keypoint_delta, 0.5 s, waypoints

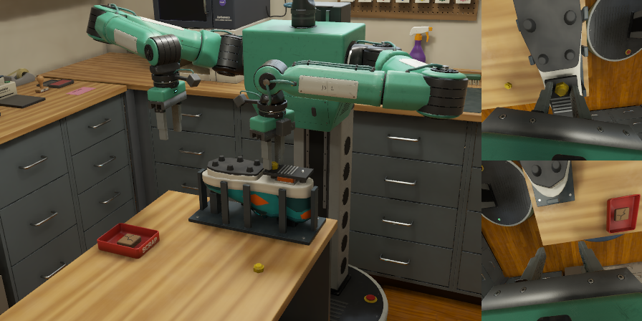R -199 474 1394, 0 100 -1, -41 -1 -91, 58. L 59 523 1280, 0 100 -1, 70 0 71, 32. Base. Camera 1547, -1 37 93, 100 4 0

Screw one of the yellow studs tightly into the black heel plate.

R500500500 L500500501477500477521500522 B500500500
